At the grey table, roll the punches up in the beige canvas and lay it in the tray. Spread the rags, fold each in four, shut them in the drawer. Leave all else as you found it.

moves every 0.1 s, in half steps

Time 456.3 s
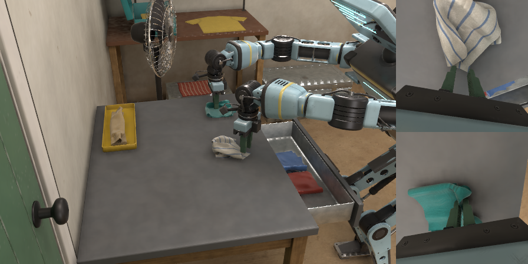C532 R513697618500600498484502599007e585643646 L536693529500600500559501581026e600632486

L500502500500534500500
L500502500500520500500
hold
hold
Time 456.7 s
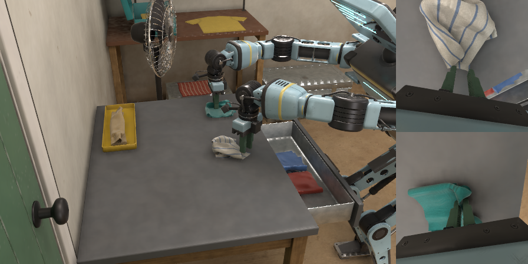C532 R513697618500600498484502599007e585643646 L537693529499600500569501573026e600633485

L498510500500502500500
L496520497
L497526495500502498500
L499524496
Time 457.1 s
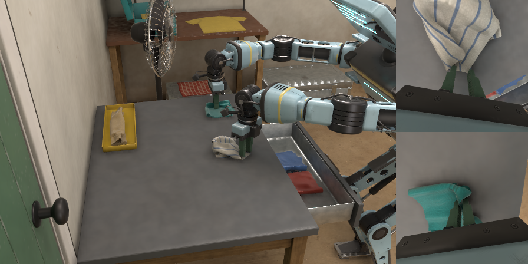C532 R513697618500600498484502599007e585643646 L536697528500600500570500572026e600635486

L498514498
L498506500
hold
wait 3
L500504500
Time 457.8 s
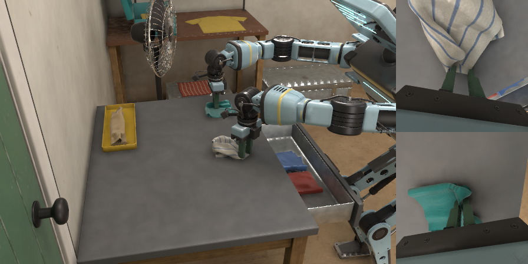C532 R513697618500600498484502599007e585643646 L536698528500600500570500572026e600636486

L500506500
L498508500
L498508500
L500510500
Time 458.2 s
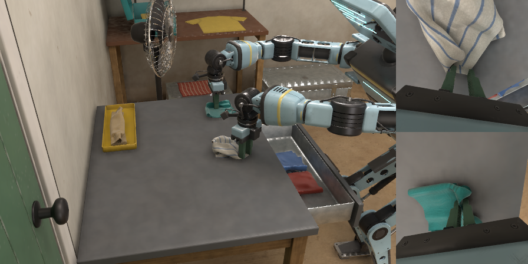C532 R513697618500600498484502599007e585643646 L536699528500600500570500572026e600636486

L498510500500500500495
hold
L498508500498500500497
hold
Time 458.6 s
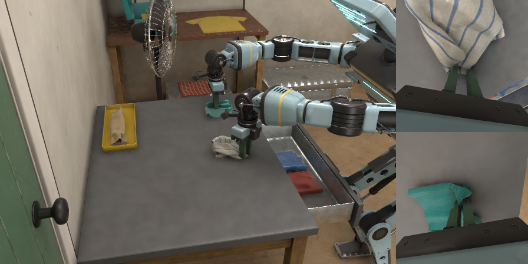C532 R513697618500600498484502599007e585643646 L536699528500600500570500571019e600637486

L498508498498500500495
hold
L498508498500500500497
hold
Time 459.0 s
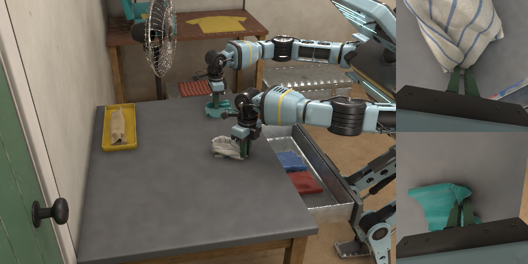C532 R513697618500600498484502599007e585643646 L536699528500600500570500571012e600636485

L498508498498500500497
hold
L498508498498500498497
hold
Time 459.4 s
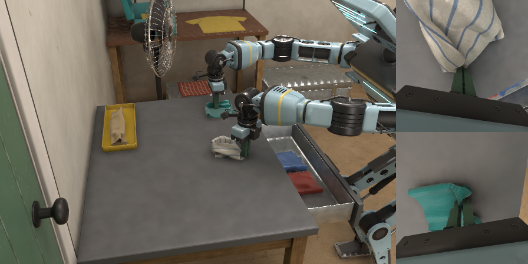C532 R513697618500600498484502599007e585643646 L536699528500600500570500571002e600637486

L500508500500500500500
hold
L498508500
hold
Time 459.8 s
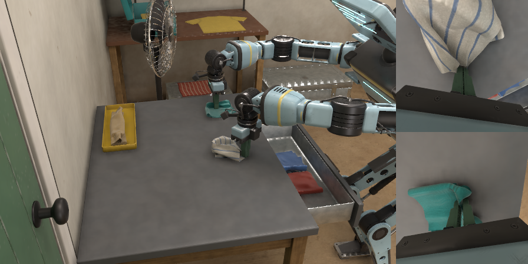C532 R513697618500600498484502599007e585643646 L536699528500600500570500571000e600637486

hold
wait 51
L498510500500500500512
hold
L500508500
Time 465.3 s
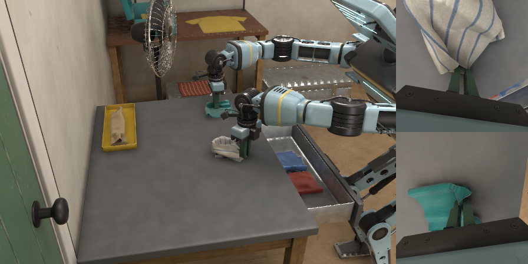C532 R513697618500600498484502599007e585643646 L536699528499600500570500571012e600637485

L502508502498500498500
L500508500498500498512
hold
hold
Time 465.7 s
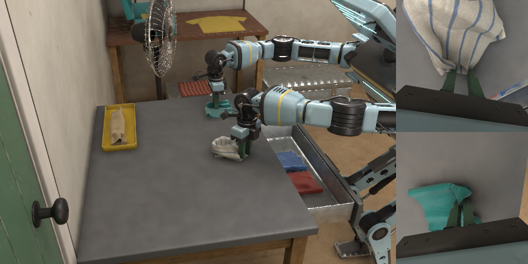C532 R513697618500600498484502599007e585643646 L536699528500600500570500571024e600637486

hold
L500510502500500500514
hold
L502508500
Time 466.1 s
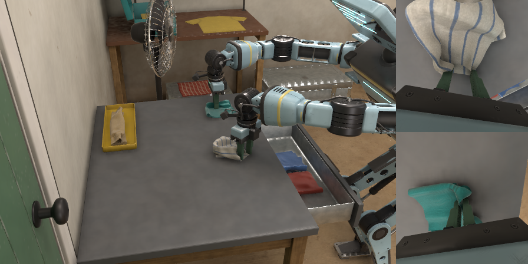C532 R513697618500600498484502599007e585643646 L536699528500600500570500572038e600637486

hold
hold
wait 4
L502508498
L505510495
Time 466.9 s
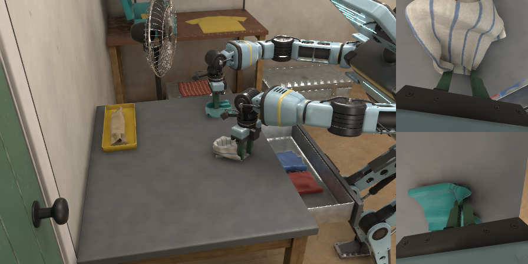C532 R513697618500600498484502599007e585643646 L536699528500600500570500572038e600637485

L507510493
L507508493498500498500
L508508491
L508510491500500498500
